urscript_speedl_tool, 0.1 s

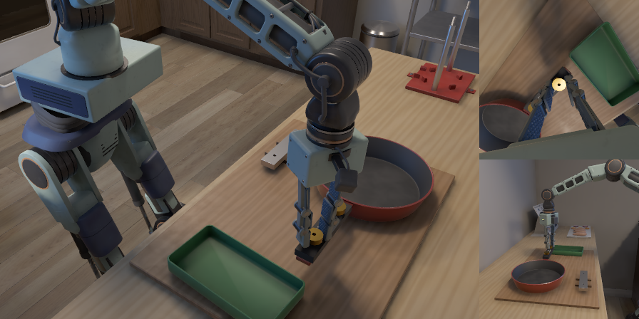R 127 542 540, 0 100 0, -91 0 -40, 28. Camera 642, 1 60 80, 100 -1 0

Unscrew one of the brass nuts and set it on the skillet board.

speedl(in_tool([0.000, 0.000, 0.000, 0.00, 0.01, -0.94]), a=5)
rq_move(221)
